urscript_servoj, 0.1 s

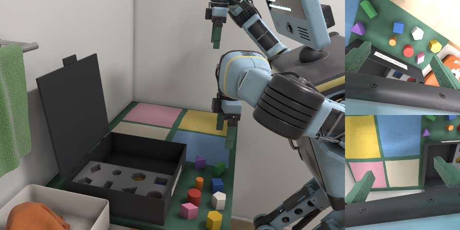R joints 161 32 -89 94 -50 110 -111, 405 -149 443, 0 0 -100, 0 100 0, 110. L joints 142 39 -97 126 111 -86 92, 374 138 219, 0 0 -100, -12 99 0, 110. Torso joints 394. Base. Camera 509 960 629, 3 -92 -40, -100 -6 6
servoj([2.8119, 0.5640, -1.5579, 1.6368, -0.8756, 1.9139, -1.9383]) # right
rq_move(0) # right
servoj([2.4851, 0.6893, -1.6939, 2.2001, 1.9313, -1.5089, 1.6031]) # left
rq_move(0) # left
set_torso([0.394])
set_base([0.000, 0.000, 0.0000])

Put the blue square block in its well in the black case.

servoj([2.4830, 0.6904, -1.6945, 2.2020, 1.9286, -1.5077, 1.6039]) # left
rq_move(93) # left
